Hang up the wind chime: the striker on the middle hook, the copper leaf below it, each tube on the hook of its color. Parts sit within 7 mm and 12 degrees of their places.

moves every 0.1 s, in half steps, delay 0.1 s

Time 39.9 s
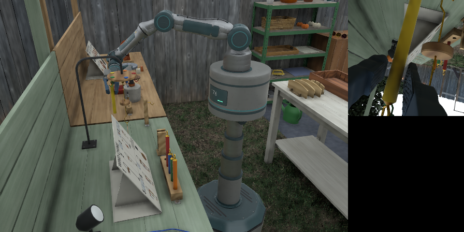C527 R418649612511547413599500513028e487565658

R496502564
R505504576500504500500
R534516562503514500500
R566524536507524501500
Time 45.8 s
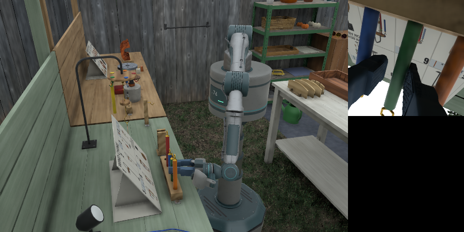C527 R492695503400500507493500400028e567614549

hold
R499498504
hold
hold
hold
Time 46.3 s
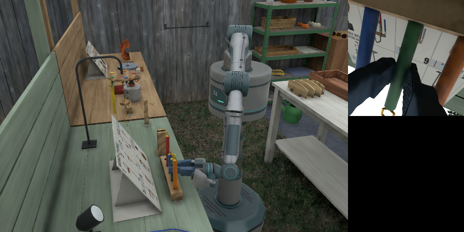C527 R492695503400500507493500400016e567614549

R500482503
R500466503
R499448502
R500438503
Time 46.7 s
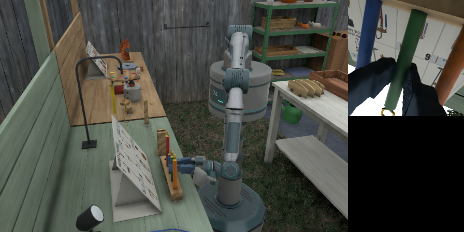C527 R492690503400500506494500400016e566608547

R503422505500502500500
R511410512
R522402526
R533402542
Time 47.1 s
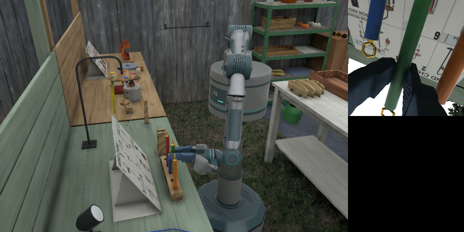C527 R495673505400501506494500400016e567588544

R536408560
R529416575
R510426589
R491438596502502501500
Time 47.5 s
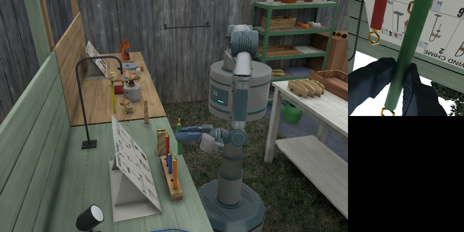C527 R501656519400501506494500400016e569565545

R468450598
R450460596
R434472590499500502500
R425480586
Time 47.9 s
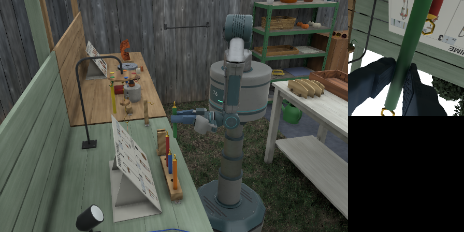C527 R492648538400500506494500400016e560554550

R418486580
R413488574
R409494570
R407498566
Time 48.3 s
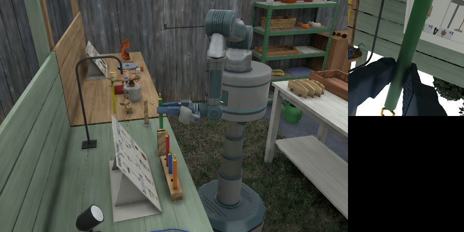C527 R474646554400500506494500400016e542552558

R404502563
R402504559
R400506555
R400508552
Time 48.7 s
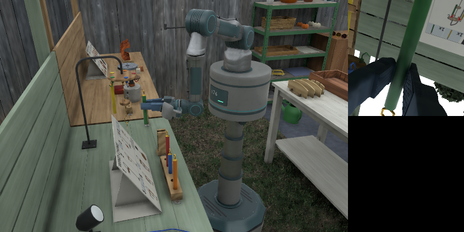C527 R454647566400500506494500400016e524553570

R400512550
R399514547
R399518544498502499500
R402520541
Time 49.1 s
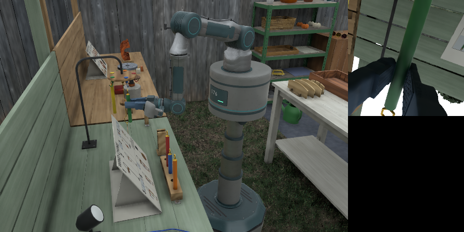C527 R433651576400499507493500400016e510557582

R411520536
R426518530501500498500
R447514521
R464508512
